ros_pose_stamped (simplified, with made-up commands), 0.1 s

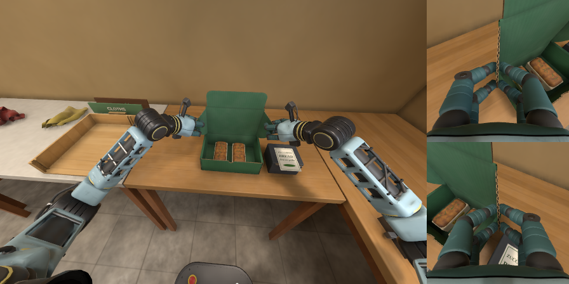R 580 -178 170, 73 39 -56, 51 -86 6, 0, tips 19 -6 130, 19 7 131, -19 8 130, -19 -5 130. L 579 103 170, 73 -39 -56, -51 -86 -7, 0, tips 19 7 131, 19 -7 130, -19 -7 131, -19 6 131. Base. Head 4 45. Camera 134 6 527, 70 6 -71, 8 -100 0
right_pose: {position: {x: 0.5796, y: -0.1784, z: 0.1704}, orientation: {x: -0.848, y: -0.247, z: -0.459, w: 0.097}}
right_gripper: {position: 0.0000}
right_thumb: {thumb_x: 0.0186, thumb_y: -0.0065, thumb_z: 0.1300}
right_index: {index_x: 0.0186, index_y: 0.0070, index_z: 0.1306}
right_middle: {middle_x: -0.0186, middle_y: 0.0082, middle_z: 0.1303}
right_ring: {ring_x: -0.0186, ring_y: -0.0053, ring_z: 0.1305}
left_pose: {position: {x: 0.5792, y: 0.1025, z: 0.1700}, orientation: {x: 0.847, y: -0.250, z: 0.459, w: 0.097}}
left_gripper: {position: 0.0000}
left_thumb: {thumb_x: 0.0185, thumb_y: 0.0065, thumb_z: 0.1307}
left_index: {index_x: 0.0186, index_y: -0.0070, index_z: 0.1297}
left_middle: {middle_x: -0.0186, middle_y: -0.0075, middle_z: 0.1313}
left_ring: {ring_x: -0.0186, ring_y: 0.0060, ring_z: 0.1305}
base: {forward: 0.0000, left: 0.0000, turn_left: 0.000}
head: {pan: 0.078, tilt: 0.784}

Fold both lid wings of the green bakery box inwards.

right_pose: {position: {x: 0.5652, y: -0.1614, z: 0.1626}, orientation: {x: -0.846, y: -0.132, z: -0.511, w: 0.074}}
right_gripper: {position: 0.0004}
right_thumb: {thumb_x: 0.0186, thumb_y: 0.0051, thumb_z: 0.1243}
right_index: {index_x: 0.0186, index_y: -0.0117, index_z: 0.1205}
right_middle: {middle_x: -0.0186, middle_y: -0.0093, middle_z: 0.1212}
right_ring: {ring_x: -0.0186, ring_y: 0.0122, ring_z: 0.1204}
left_pose: {position: {x: 0.5655, y: 0.0871, z: 0.1623}, orientation: {x: 0.847, y: -0.132, z: 0.510, w: 0.071}}
left_thumb: {thumb_x: 0.0186, thumb_y: -0.0064, thumb_z: 0.1249}
left_index: {index_x: 0.0186, index_y: 0.0085, index_z: 0.1212}
left_middle: {middle_x: -0.0186, middle_y: 0.0127, middle_z: 0.1205}
left_ring: {ring_x: -0.0186, ring_y: -0.0119, ring_z: 0.1212}
